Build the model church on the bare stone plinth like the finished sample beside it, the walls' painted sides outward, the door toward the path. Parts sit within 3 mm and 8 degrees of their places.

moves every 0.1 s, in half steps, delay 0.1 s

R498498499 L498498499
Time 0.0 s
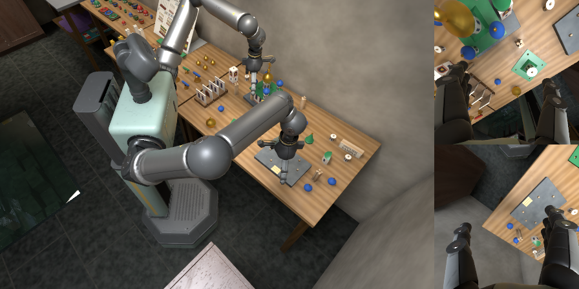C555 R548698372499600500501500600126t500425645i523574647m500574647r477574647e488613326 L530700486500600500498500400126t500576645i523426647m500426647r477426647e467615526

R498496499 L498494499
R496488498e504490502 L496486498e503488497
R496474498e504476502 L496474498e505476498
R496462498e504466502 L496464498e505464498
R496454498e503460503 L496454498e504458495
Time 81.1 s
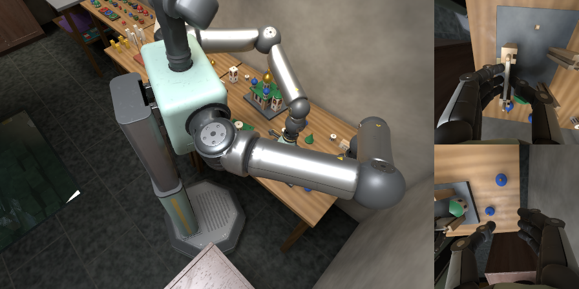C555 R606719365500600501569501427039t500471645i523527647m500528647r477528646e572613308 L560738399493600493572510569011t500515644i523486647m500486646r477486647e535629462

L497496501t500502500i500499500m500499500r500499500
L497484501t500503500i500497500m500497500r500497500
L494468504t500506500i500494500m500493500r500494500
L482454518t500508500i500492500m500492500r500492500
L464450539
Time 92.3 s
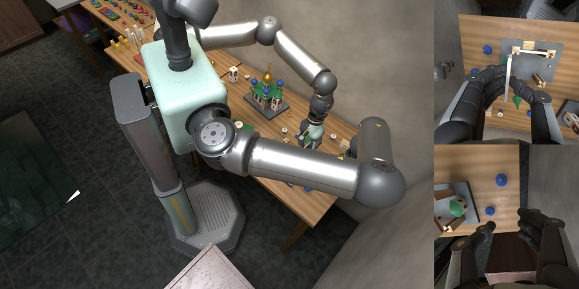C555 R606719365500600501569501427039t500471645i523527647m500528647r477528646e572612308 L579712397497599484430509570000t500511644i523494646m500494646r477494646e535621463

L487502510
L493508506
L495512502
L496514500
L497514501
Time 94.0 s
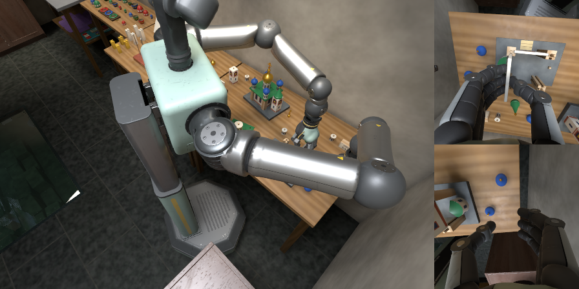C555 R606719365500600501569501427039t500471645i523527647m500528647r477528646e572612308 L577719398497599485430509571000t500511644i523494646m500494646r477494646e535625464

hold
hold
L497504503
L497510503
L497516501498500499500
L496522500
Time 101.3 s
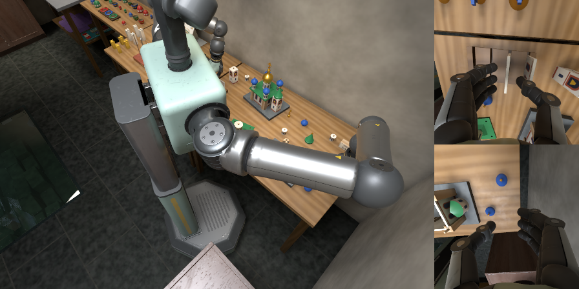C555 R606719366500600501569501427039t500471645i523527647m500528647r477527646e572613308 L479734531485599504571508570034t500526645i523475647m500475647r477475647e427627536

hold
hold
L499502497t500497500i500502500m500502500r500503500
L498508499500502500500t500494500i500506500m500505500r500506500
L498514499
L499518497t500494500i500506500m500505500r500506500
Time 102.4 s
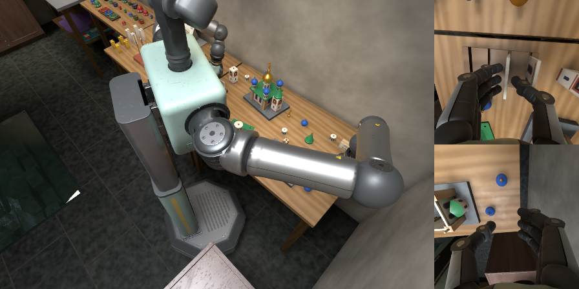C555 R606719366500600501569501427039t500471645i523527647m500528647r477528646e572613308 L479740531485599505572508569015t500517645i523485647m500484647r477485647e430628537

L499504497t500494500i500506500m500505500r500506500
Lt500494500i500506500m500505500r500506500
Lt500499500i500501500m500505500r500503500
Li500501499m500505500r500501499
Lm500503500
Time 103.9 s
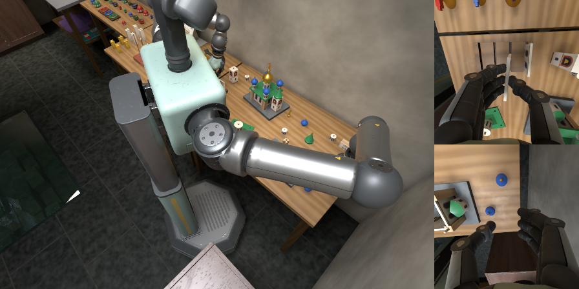C555 R606719366500600501569501427039t500471645i523527647m500528647r477527646e572613308 L483723525485599506579508561000t500510645i523492647m500492647r477493647e429627536

L543458433500524500500
L552462416499530502500
L557470411499532502500
L560476408500534500500e630452489
L558480407498536499500e634454474
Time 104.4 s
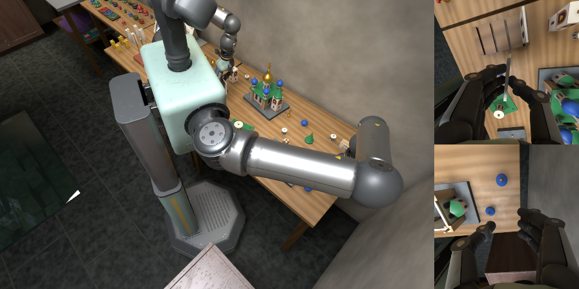C555 R606719366500600501569501427039t500471645i523527647m500528647r477528646e572613308 L493715510486599509589508545000t500510645i523492647m500492647r477493647e451615538

L555484408498538499500
L555486408498538499500
L557488409500538500500
L560488408500540500500e621462427
L560488408497540501500e608454417
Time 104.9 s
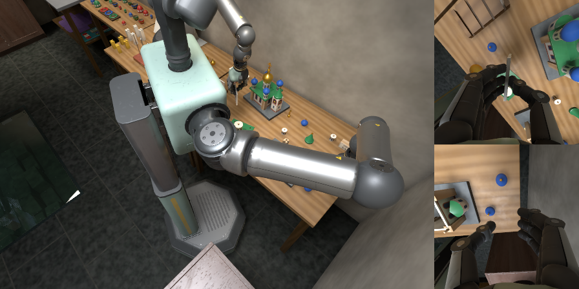C555 R606719366500600501569501427039t500471645i523527647m500528647r477528646e572613308 L512710483491599514599508509000t500510645i523492647m500492646r477493647e486605528

L557488409498540499500e593468417
L557488411498538499500e581484421
L556488413500538500500
L556488413500538500500
L557488411498538499500e555488415
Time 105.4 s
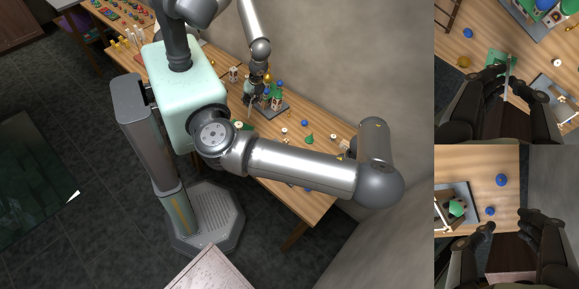C555 R606719365500600501569501427039t500471645i523527647m500528647r477528646e572613308 L527707461495599516596509475000t500510645i523492647m500492646r477493647e512597505

L558488414498534499500e543466403
L558488414500532500500e538472403
L557488411500532500500e535490411
L556492413498528499500e530502417
L553502420498524499500
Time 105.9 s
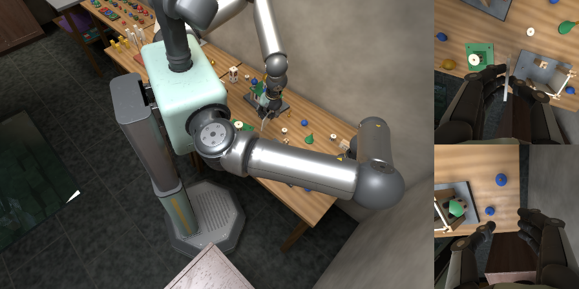C555 R606719365500600501569501427039t500471645i523527647m500528647r477528646e572613308 L546704434500598517581510442000t500510645i523492647m500492646r477493647e525592479

L546516430499520497500
L532524450499516497500t500470481i500517492m500516492
L514526476500510500500e515532474
L503522493e510528491
L499514502e505516498
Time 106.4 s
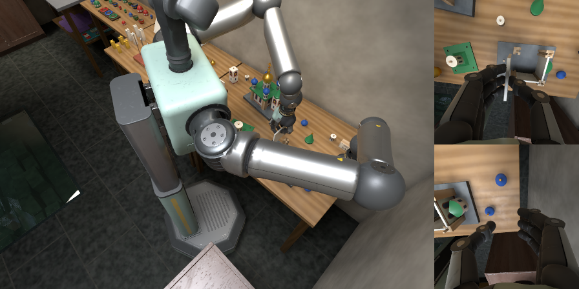C555 R606719365500600501569501427039t500471645i523527647m500528647r477528646e572613308 L557708418504599517571509430000t500510645i523492647m500492646r477493647e531597463

L497506503499500497500e502508501
hold
hold
L497498501
hold
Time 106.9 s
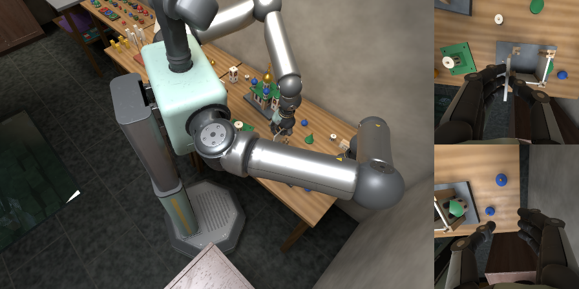C555 R606719365500600501569501427039t500471645i523527647m500528647r477528646e572613308 L557711418504599516570509429000t500510645i523492647m500492646r477493647e531599463

hold
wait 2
L495500502
L494500504
hold
hold
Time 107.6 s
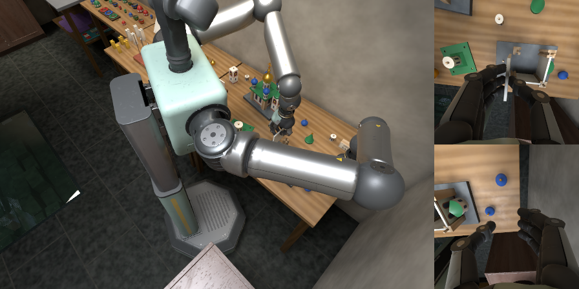C555 R606719365500600501569501427039t500471645i523527647m500528647r477528646e572613308 L557711418504599516570509429000t500510645i523492647m500492646r477493647e531600464

L500498500
L504500495
L509502489
L511504489
L508504490500502500500
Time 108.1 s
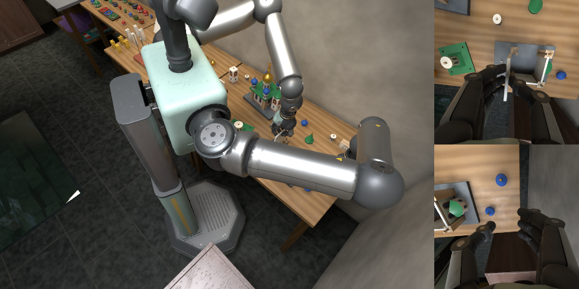C555 R606719365500600501569501427039t500471645i523527647m500528647r477528646e572613308 L558712417504599516570509429000t500510645i523492647m500492646r477493647e532600462

L504508495
L500512500
L497514503
L496514500
L496510500
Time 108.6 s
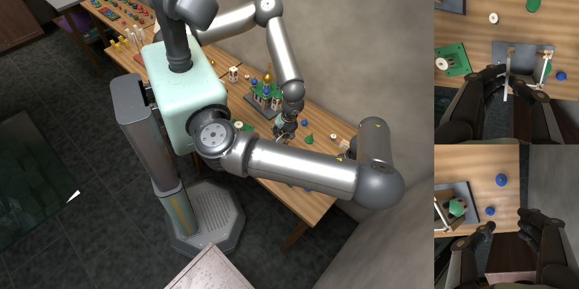C555 R606719365500600501569501427039t500471645i523527647m500528647r477528646e572613308 L560715416504599516569509429000t500510645i523492647m500492646r477493647e533602461

L497506501
L497502501
hold
hold
L498498499
hold
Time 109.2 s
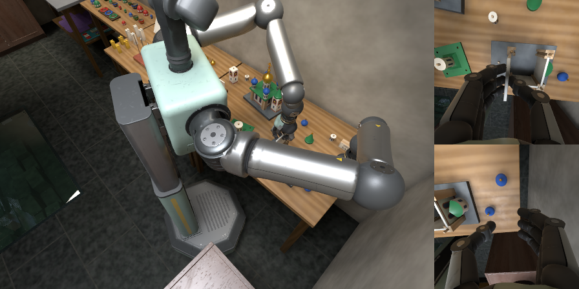C555 R606719365500600501569501427039t500471645i523527647m500528647r477527646e572613308 L560716416504599516569509429000t500510645i523492647m500492646r477493647e533604460

L498504499m500517491r500517492
L497510501
L497510501
L497508503
L497504503
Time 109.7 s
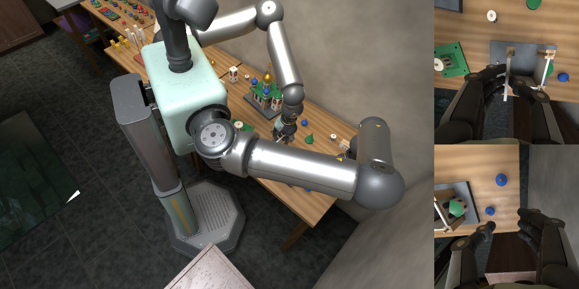C555 R606719365500600501569501427039t500471645i523527647m500528647r477527646e572613308 L560718415504599516569509429000t500510645i523492647m500492646r477493647e533605460

hold
hold
L497502501
L497508501
L497516503
L497524503
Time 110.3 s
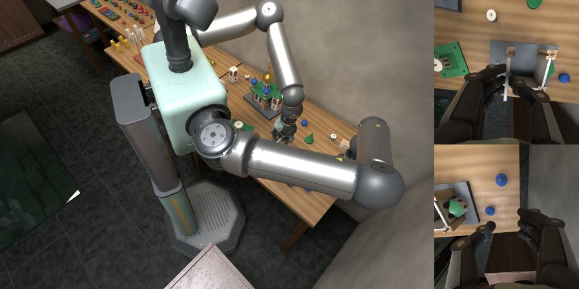C555 R606719365500600501569501427039t500471645i523527647m500528647r477527646e572613308 L560720416504599516569509429000t500510645i523492647m500492646r477493647e534606459

L497536501
L498548499
L498552499e508550497
L497546501e507558505
L497534503e504540502
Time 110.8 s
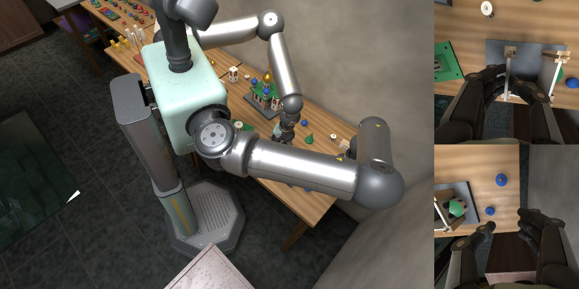C555 R606719365500600501569501427039t500471645i523527647m500528647r477528646e572613308 L560731415504599516569509429000t500510645i523492647m500492646r477493647e535615458

L496522500
L496512500
L497508501
hold
hold
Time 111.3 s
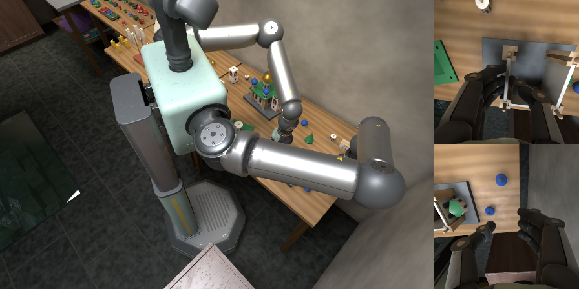C555 R606719365500600501569501427039t500471645i523527647m500528647r477528646e572613308 L560737416504599517569509429000t500510645i523492647m500492646r477493647e536621458

hold
L497498501t500484492i500509496m500509495r500509496
L497496501t500501500i500501500m500501500r500501500
Li500499500m500499500r500499500
hold
Lt500500499i500499500m500499500r500499500
Li500499500m500499500r500499500
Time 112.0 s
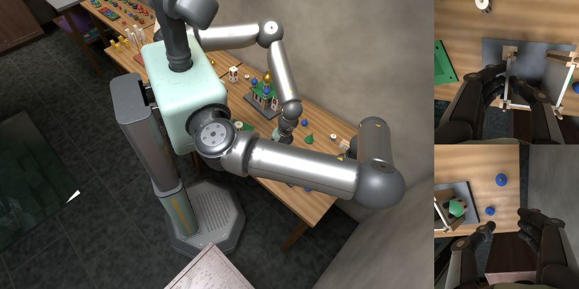C555 R606719365500600501569501427039t500471645i523527647m500528647r477528646e572613308 L560737416504599517569509429004t500512646i523491647m500491647r477491648e536621458

Lt500504499i500495499m500495499r500495499
Lt500508499i500491499m500492499r500491499
Li500493499m500493500r500493499
Lt500504500
L497496501
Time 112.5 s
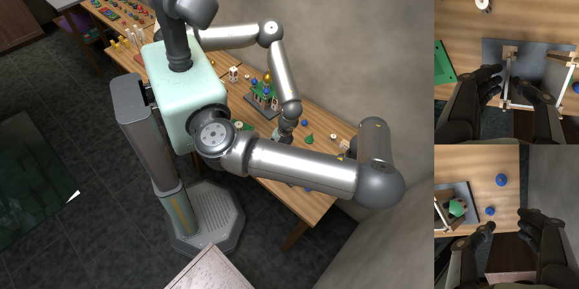C555 R606719365500600501569501427039t500471645i523527647m500528647r477528646e572613308 L560737416504599517569509429017t500519645i523483646m500484646r477484647e536621458

L497484501t500503500i500496500m500496500r500496500
L496468505500498500500t500507500i500493500m500493500r500493500
L484454524500492500500t500507500i500493500m500492500r500492500
L472448547500486500500
L457462573500480500500m500497500r500497500
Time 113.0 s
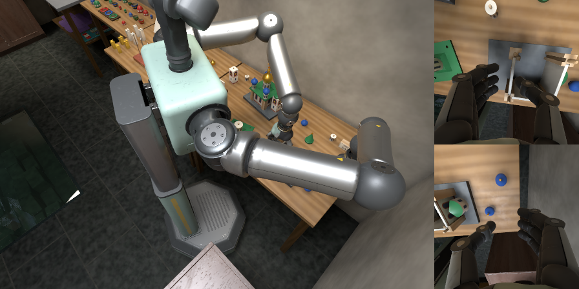C555 R606719365500600501569501427039t500471645i523527647m500528647r477528646e572613308 L558729419504599517572509431030t500525645i523477646m500477647r477477647e535617461

L446480592500474500500
L443492602500470500500
L443498602500466500500
L441500599500464500500e459494593
L441498599500464500500e452492590
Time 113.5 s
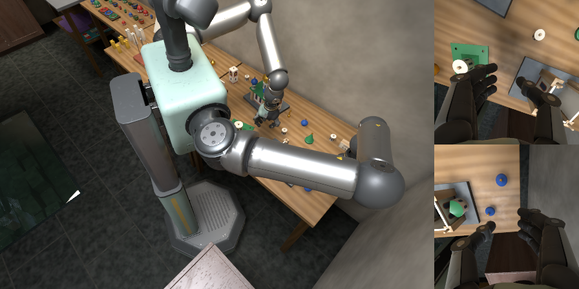C555 R606719365500600501569501427039t500471645i523527647m500528647r477528646e572613308 L544726444499599517588508453034t500526645i523475646m500475647r477475647e528612486

L441498599500462500500e443496591
L440500603500460500500e434498592
L443498602500458500500
L441498601500458500500
L441500601502458501500
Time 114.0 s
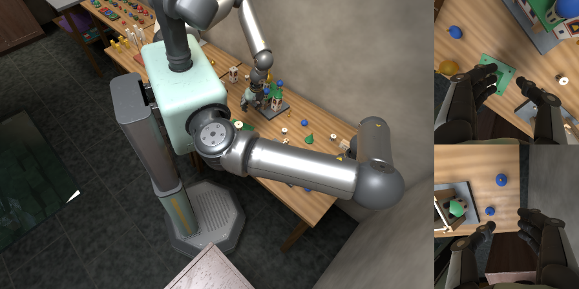C555 R606719365500600501569501427039t500471645i523527647m500528647r477527646e572613308 L529726468495599515599508485034t500526645i523475646m500475647r477475647e511611511

L443500600502458501500
L444500598500458500500e388522572
L441498599500460500500
L441498601500460500500
L443498602502460501500
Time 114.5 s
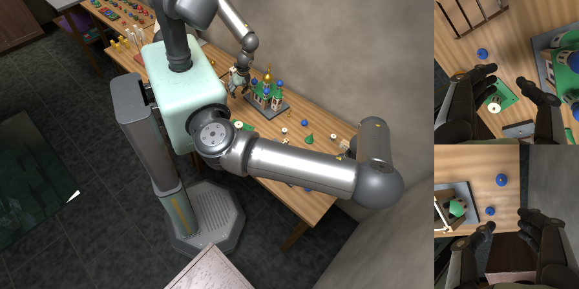C555 R606719365500600501569501427039t500471645i523527647m500528647r477528646e572613308 L513726495489599512597508524034t500526645i523475646m500475647r477475647e481614532

L443500600502462501500
L444500598503466499500
L443500600503468499500
L445504596500470500500
L448514589500474500500
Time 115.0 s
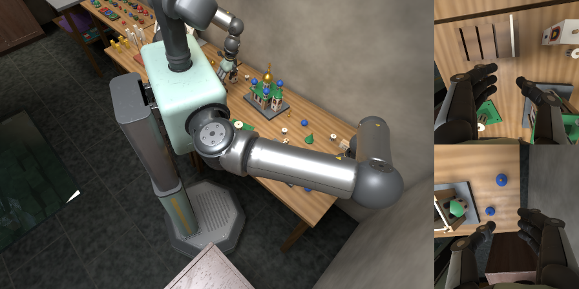C555 R606719366500600501569501427039t500471645i523527647m500528647r477528646e572613308 L496726525486599507581507558034t500526645i523475646m500475647r477475647e448619539

Re503500503 L455524577502478501500e448528496
L471528549502486501500
L484530524502492501500
L498522506503496499500
L498512499
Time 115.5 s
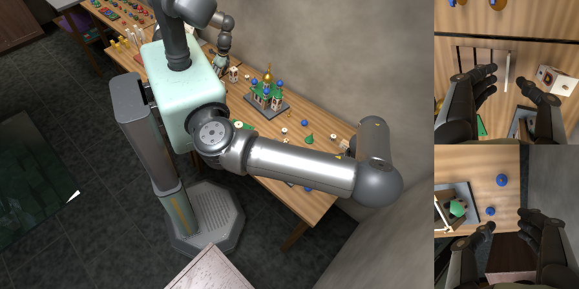C555 R606719366500600501569501427039t500471645i523527647m500528647r477527646e572613308 L488733540485599505572508569034t500526645i523475646m500475647r477475647e436625538

hold
L497500497
hold
hold
hold
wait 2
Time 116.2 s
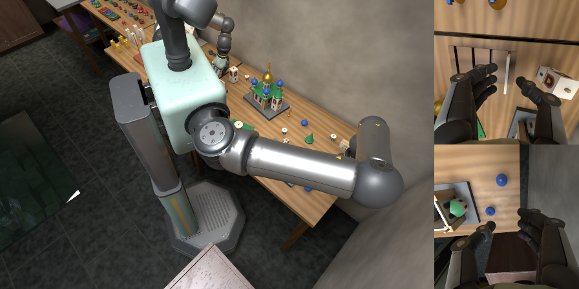C555 R606719366500600501569501427039t500471645i523527647m500528647r477528646e572613308 L487735540485599505571507570034t500526645i523475646m500475647r477475647e436626538

L500496494
hold
hold
hold
L499502497t500497500i500503500m500503500r500503500
L500508496t500495500i500505500m500505500r500505500
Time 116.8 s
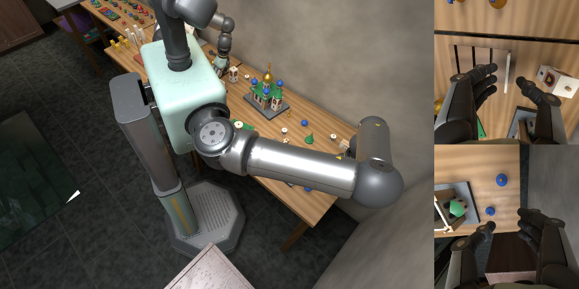C555 R606719366500600501569501427039t500471645i523527647m500528647r477528646e572613308 L488734539485599505571507570034t500526645i523475646m500475647r477475647e436626538

L499514497r500505500
L499518497t500496500i500505500m500505500r500505500
L499518497t500496500i500505500m500505500r500505500
L499514497t500496500i500505500m500505500r500505500
L500508500t500496500i500505500m500505500r500505500e509510499
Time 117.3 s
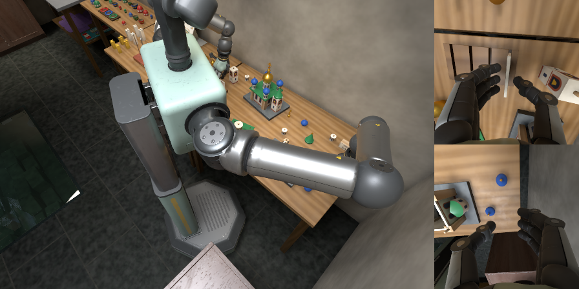C555 R606719366500600501569501427039t500471645i523527647m500528647r477528646e572613308 L488739539485599505571507570021t500521645i523482646m500482647r477482647e438626538

L498506499t500496500i500505500m500505500r500505500e504510500
L496504498t500496500i500505500m500505500r500505500e504508500
L499502497t500496500i500505500m500505500r500505500e504506500
Lt500496500i500505500m500505500r500505500
Lt500496500i500505500m500505500r500505500
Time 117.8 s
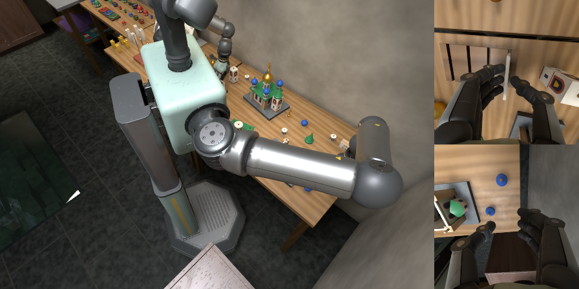C555 R606719366500600501569501427039t500471645i523527647m500528647r477528646e572613308 L488741539485599505571507570009t500515645i523489647m500489647r477489647e438628538

Lt500496500i500505500m500505500r500505500
Lt500496500i500505500m500505500r500505500
L498496499t500490496i500505498m500505498r500505498
L498484499t500479489i500510495m500510495r500510495
L502468496500502500500t500471481i500515491m500515491r500515491
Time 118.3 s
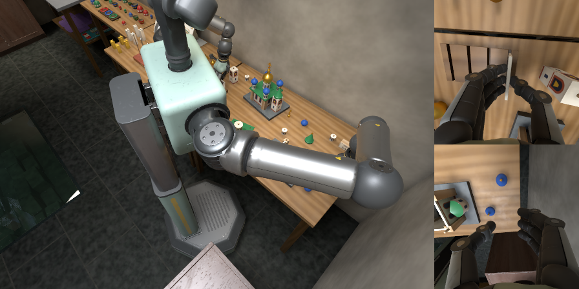C555 R606719366500600501569501427039t500471645i523527647m500528647r477528646e572613308 L488740539485599505571507570003t500513645i523493647m500493647r477493647e438628538

L506444492500508500500t500472482i500514492m500514492
L509426484500518500500t500472483i500516492m500516492r500516492
L524418462500532500500
L540426441502542501500t500473484
L552440426502548501500e563472505
